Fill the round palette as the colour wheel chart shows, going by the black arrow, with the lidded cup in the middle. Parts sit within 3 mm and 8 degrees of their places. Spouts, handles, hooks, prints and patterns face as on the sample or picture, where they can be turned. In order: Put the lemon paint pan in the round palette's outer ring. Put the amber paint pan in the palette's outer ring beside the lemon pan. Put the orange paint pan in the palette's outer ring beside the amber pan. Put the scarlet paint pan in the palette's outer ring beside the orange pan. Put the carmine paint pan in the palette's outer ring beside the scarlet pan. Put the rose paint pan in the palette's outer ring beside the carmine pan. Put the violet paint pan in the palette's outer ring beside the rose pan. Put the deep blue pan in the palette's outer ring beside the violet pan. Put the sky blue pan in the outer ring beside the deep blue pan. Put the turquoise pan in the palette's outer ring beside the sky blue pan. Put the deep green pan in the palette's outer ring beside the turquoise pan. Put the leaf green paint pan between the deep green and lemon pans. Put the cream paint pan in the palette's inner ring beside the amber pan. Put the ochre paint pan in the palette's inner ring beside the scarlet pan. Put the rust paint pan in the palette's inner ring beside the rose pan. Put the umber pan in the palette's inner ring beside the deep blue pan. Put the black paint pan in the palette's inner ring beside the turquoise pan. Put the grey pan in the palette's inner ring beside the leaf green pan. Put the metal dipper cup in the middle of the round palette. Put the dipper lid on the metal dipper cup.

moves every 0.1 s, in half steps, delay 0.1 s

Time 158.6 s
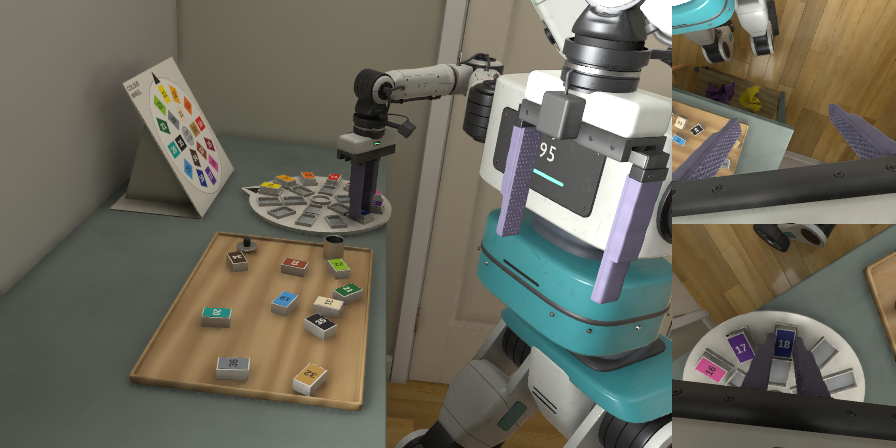C525 R522635554500600500432500427026e583567597 L559572387500600500541500409128e616528344

hold
hold
hold
R500500500500500500511
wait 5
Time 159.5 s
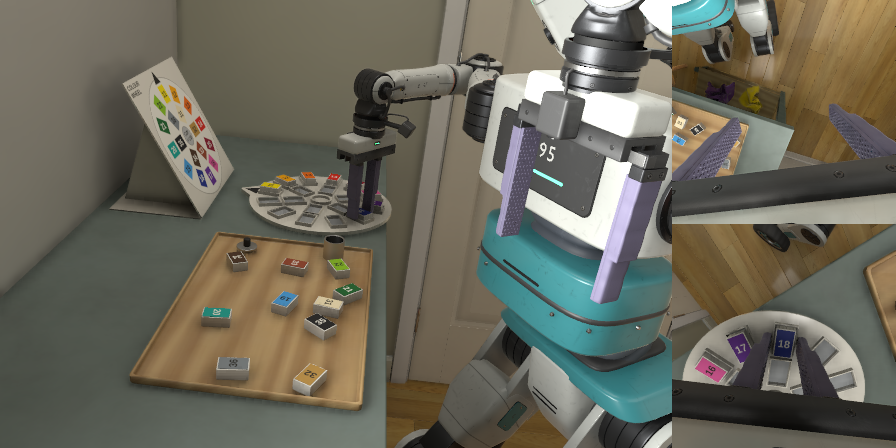C525 R522635554500600500432500427037e583567597 L559572387500600500541500409128e616528344

R500492498
R497470494
R491456479500506500500
R477460453500516500500
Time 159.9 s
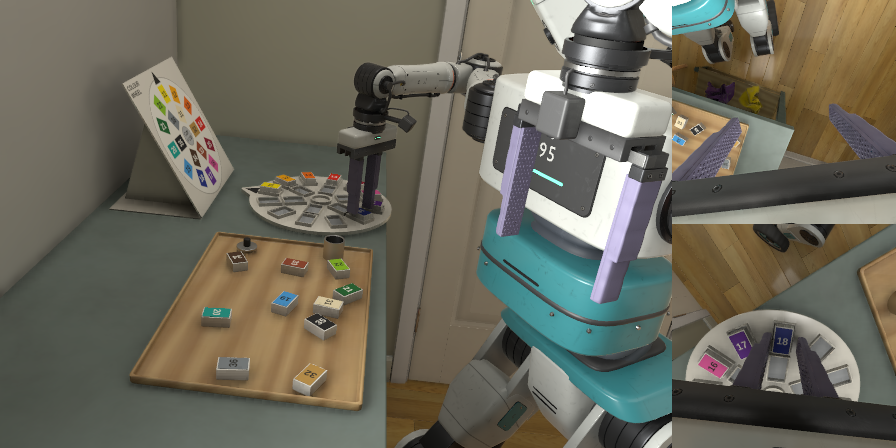C525 R521630553500600500432500427037e582567598 L559572387500600500541500409128e616528344

R467474426500524500500
R460488409500534498500
R457496403498540500500
R458500399498542500500
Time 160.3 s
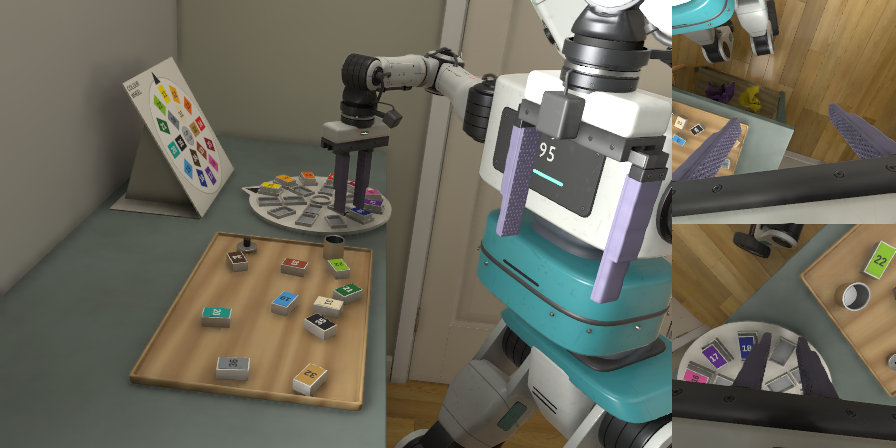C525 R514626536501600501418501443037e561566597 L559572387500600500541500409128e616528344

R460500397498542500500
R460500397498542500500
R460500399498544502500
R462500398498544502500e399498420 Le500500500
